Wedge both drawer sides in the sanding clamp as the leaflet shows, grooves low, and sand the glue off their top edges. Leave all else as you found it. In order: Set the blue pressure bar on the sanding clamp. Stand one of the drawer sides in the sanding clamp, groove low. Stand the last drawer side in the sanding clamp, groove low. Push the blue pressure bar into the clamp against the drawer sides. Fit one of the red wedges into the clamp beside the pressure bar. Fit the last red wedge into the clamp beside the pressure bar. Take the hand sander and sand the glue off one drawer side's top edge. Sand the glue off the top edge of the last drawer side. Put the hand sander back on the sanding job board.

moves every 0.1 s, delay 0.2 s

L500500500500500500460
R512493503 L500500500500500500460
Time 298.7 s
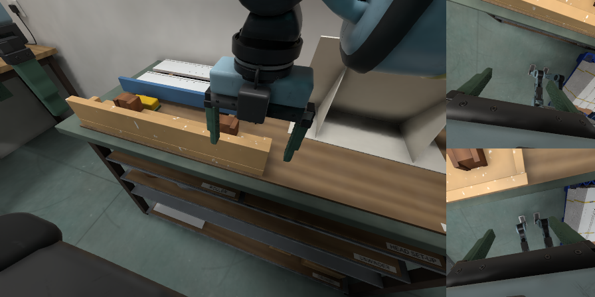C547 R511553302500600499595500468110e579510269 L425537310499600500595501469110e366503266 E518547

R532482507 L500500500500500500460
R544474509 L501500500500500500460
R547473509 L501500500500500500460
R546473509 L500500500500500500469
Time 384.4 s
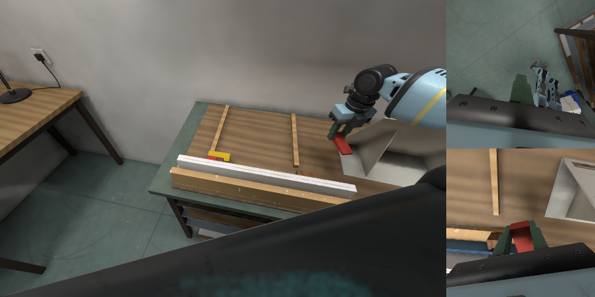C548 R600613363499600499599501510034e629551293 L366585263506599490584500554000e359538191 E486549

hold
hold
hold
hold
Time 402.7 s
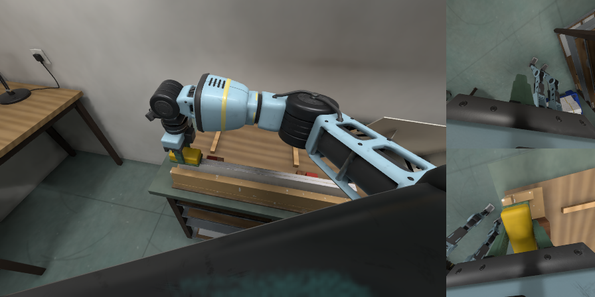C548 R472615343501600502521498598045e543559324 L366586263506599490584500554000e359538192 E486549

R555506488e556503499
R555506488e555503495
R555507488e554502491
R556507489e553500488
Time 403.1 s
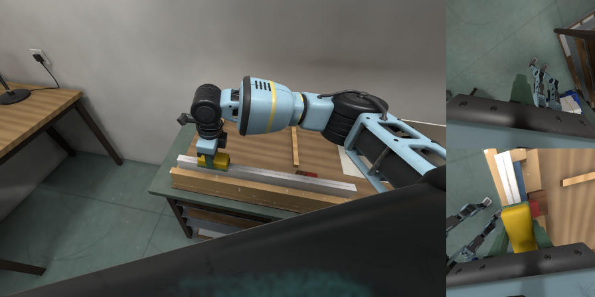C548 R494614338501600501521498598045e566559326 L366585263506599490584500554000e359538192 E486549

R556507489
R555507488
R555507488500500499500
R556507488
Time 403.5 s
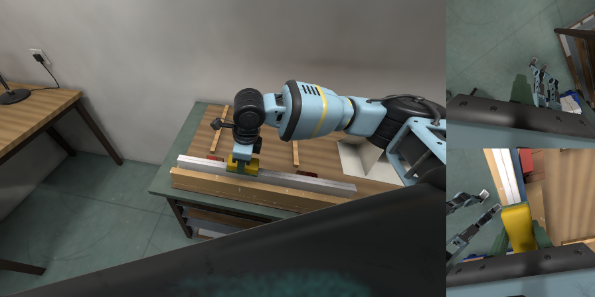C548 R517614333501600501522499598045e590559321 L366586263506599490584500554000e359538192 E486549

R556507488
R555507488
R555507488
R556507488
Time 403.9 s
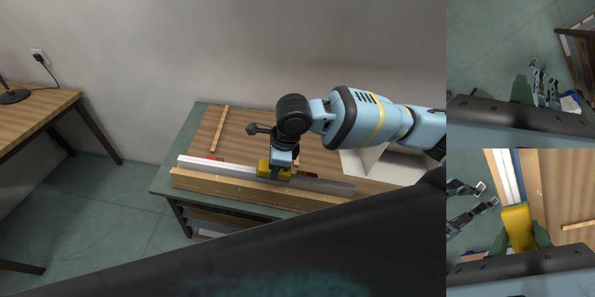C548 R540614328501600501522498598045e611557310 L366585263506599490584500554000e359538192 E486549

R556507488
R556507488
R555507488
R555508488
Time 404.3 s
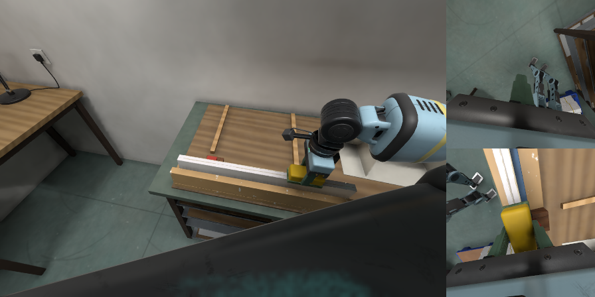C548 R563614323501600501522499598045e630552292 L366585263506599490584500554000e359538192 E486549

R556508488
R553508488
R534508492
R514507497
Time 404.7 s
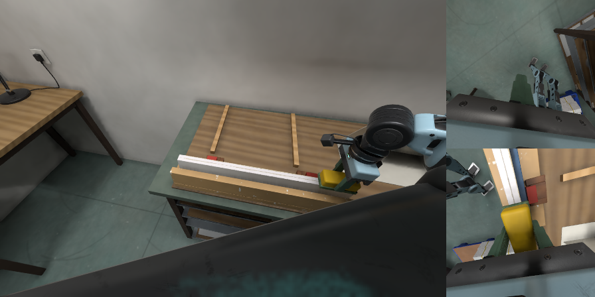C548 R586614319501600501522499598045e641545270 L366586263506599490584500554000e359538192 E486549

hold
hold
R481507504
R458506509
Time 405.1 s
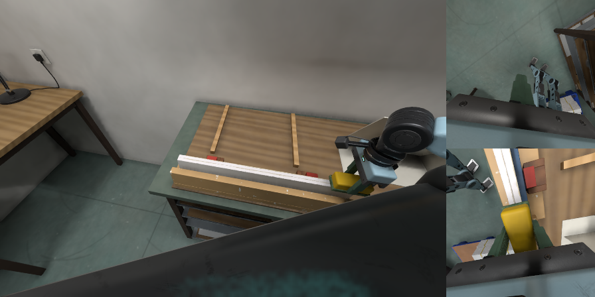C548 R591614317501600501522499598045e643541263 L366586263506599490584500554000e359538192 E486549

R447506512
R446506512e476518552
R446506511e471515552
R447506511
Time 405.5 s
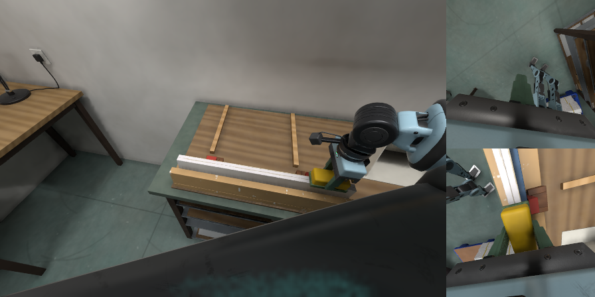C548 R574614321501600501522499598045e638547277 L366585263506599490584500554000e359538191 E486549

R447506511
R447506511
R447506512
R447506511
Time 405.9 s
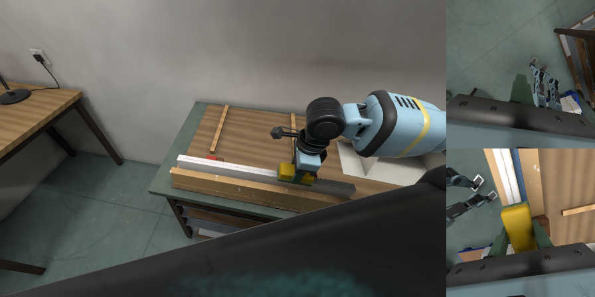C548 R551615326501600501521499598045e624553298 L366585263506599490584500554000e358538192 E486549

R447506511e452508533
R447506511e450506529
R447506511e450507525
R447506511e449507521
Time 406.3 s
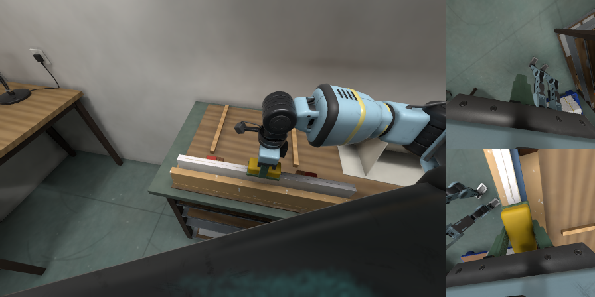C548 R528615331501600501521499598045e604558314 L366585263506599490584500554000e358538192 E486549

R447506511e448506517
R448506511e448504512
R448506511e447503509
R447506511e446502506
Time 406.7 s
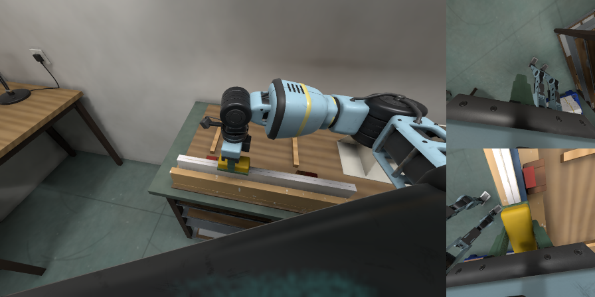C548 R505614336501600501521499598045e582559323 L366585263506599490584500554000e358538192 E486549

R447506511
R447506511
R447506512
R455506510
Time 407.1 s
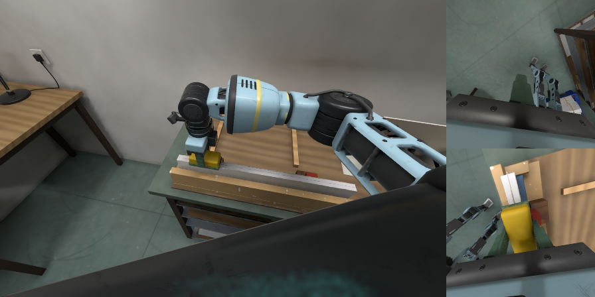C548 R482614341501600501521499598045e559559326 L366585263506599490584500554000e358538192 E486549

R492506502
R532506493
R553506490e554503507
R556506489e556502503
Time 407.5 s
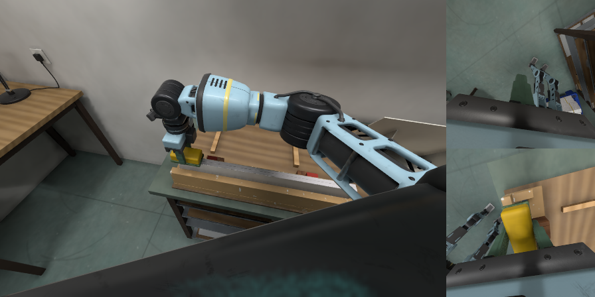C548 R472614343501600502521498598045e544559324 L366586263506599490584500554000e359538192 E486549

R555506489e555503499
R554506488e555503495
R554506488e554502491
R555506488e554501488
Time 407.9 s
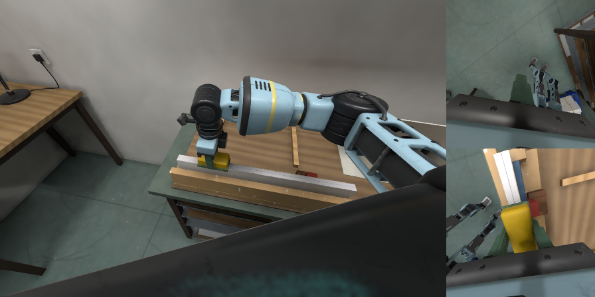C548 R494614338501600502521498598045e566559326 L366585263506599490584500554000e359538191 E486549

R555506489e553499484
R555506489
R555506488
R555506487
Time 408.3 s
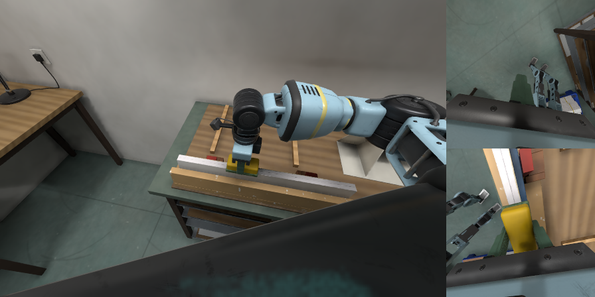C548 R517615334501600502521498598045e589559321 L366585263506599490584500554000e359538192 E486549

R555506488
R555506489
R555506488
R555506488
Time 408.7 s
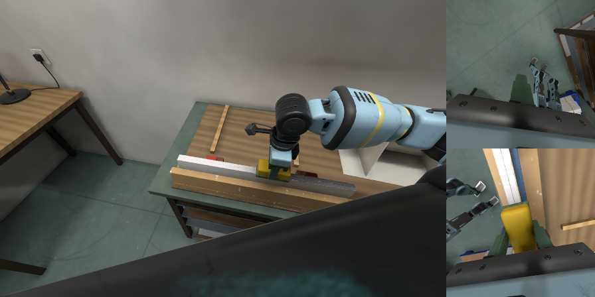C548 R540615329501600501522498598045e611557310 L366586263506599490584500554000e359538192 E486549

R555506488
R555506488
R555506488
R555506488
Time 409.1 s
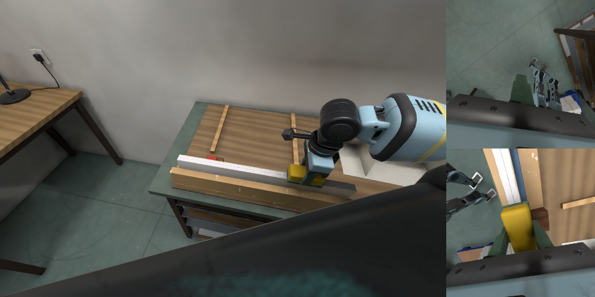C548 R563614324501600501522499598045e629552292 L366586263506599490584500554000e359538192 E486549

R555506487
R552506488
R534506492
hold
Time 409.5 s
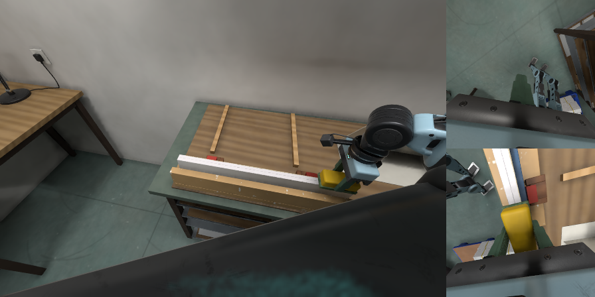C548 R586614319501600501522499598045e641545271 L366586263506599490584500554000e359538192 E486549

hold
R502506500
R498506501
R480506505497500500500
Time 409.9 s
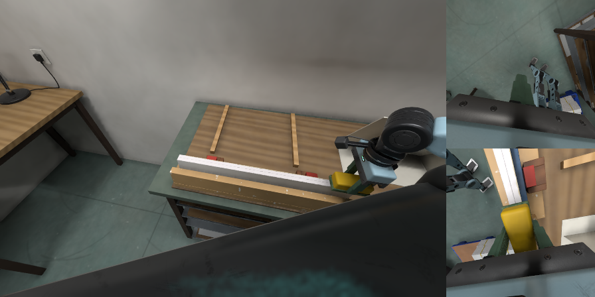C548 R591614317501600501522499598045e643541263 L366586263506599490584500554000e359538192 E486549

R460506509495500500500
R449506512496500500500
R447506511e476517551
R448506510
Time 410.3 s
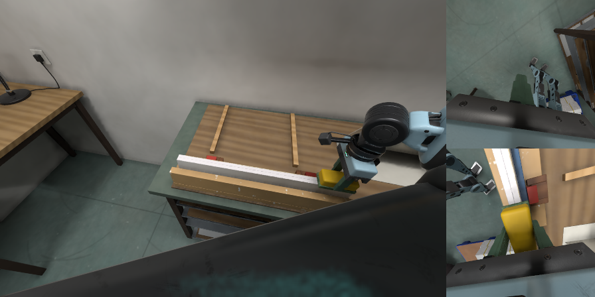C548 R580614320501600498522502598045e640545272 L366585263506599490584500554000e358538192 E486549

R449506510
R448506510
R447506510
R447506510
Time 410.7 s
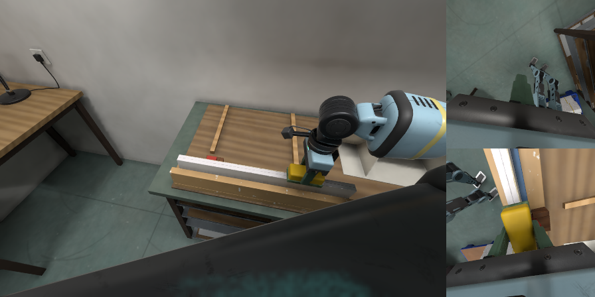C548 R558614325501600497522503598045e628552293 L366585263506599490584500554000e358538192 E486549

R448506509e456509536
R448506509
R448506510
R448506510
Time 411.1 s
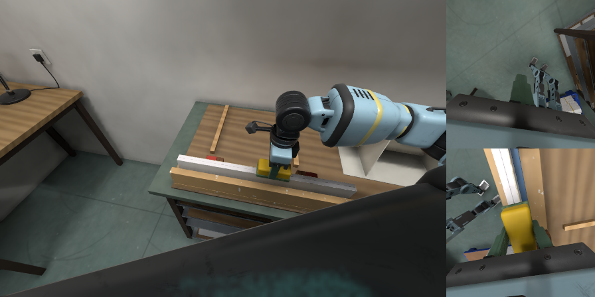C548 R535614330501600497522503598045e611556310 L366585263506599490584500554000e359538192 E486549

R448506510
R449506510
R449506510e450503514
R448506510e449501511
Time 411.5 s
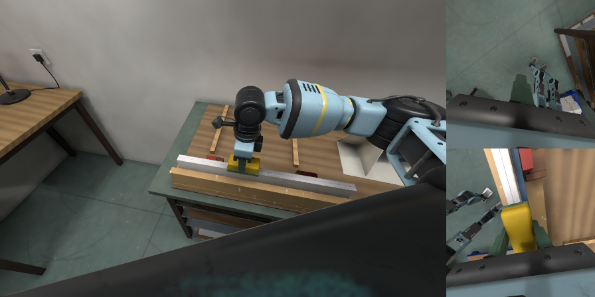C548 R512615335501600497522503598045e590559321 L366585263506599490584500554000e358538192 E486549

R448506510e448502507
R448506510499499500500e447502503
R448506510
R449506509
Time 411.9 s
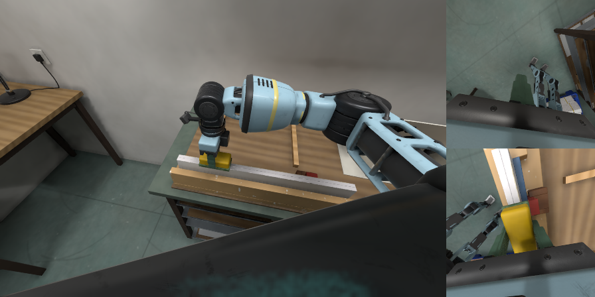C548 R490615340501600497522503598045e567559326 L366585263506599490584500554000e358538192 E486549

R454506508
R480506503
R510506497
R535506493
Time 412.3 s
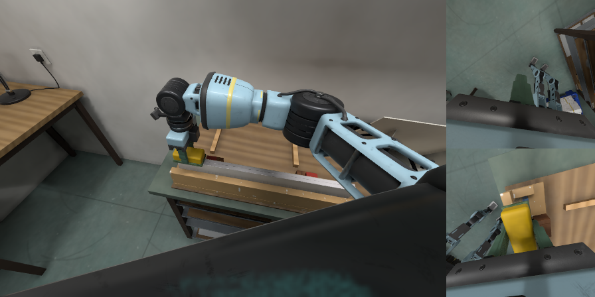C548 R470615344501600496521503598045e545559324 L366585263506599490584500554000e359538192 E486549

R549506490e551504505
R554506489e555503502
R553506489e555503497
R553506488e554503493
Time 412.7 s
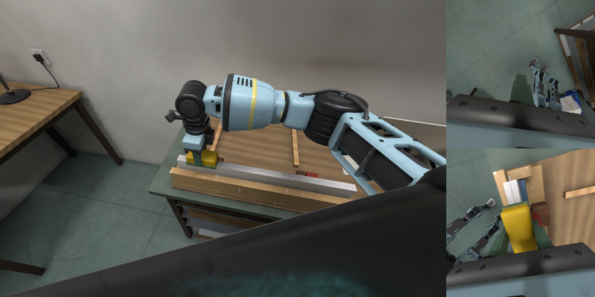C548 R485614340501600497521503598045e557559326 L366585263506599490584500554000e359538191 E486549

R553506488e553502490
R554506488e553501487
R554506488e552500484
R553506488e551499480
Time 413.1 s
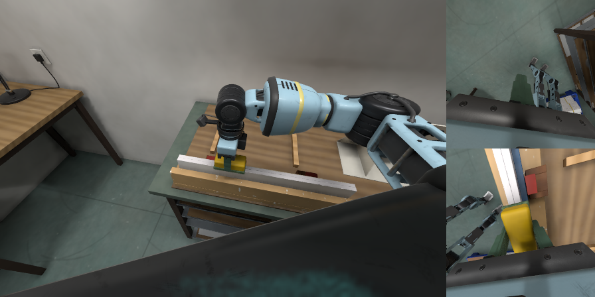C548 R507615336501600497521503598045e580559324 L366585263506599490584500554000e359538192 E486549

R553506487e550498476
R553506487e548496472
R553506488e547495469
R554506488
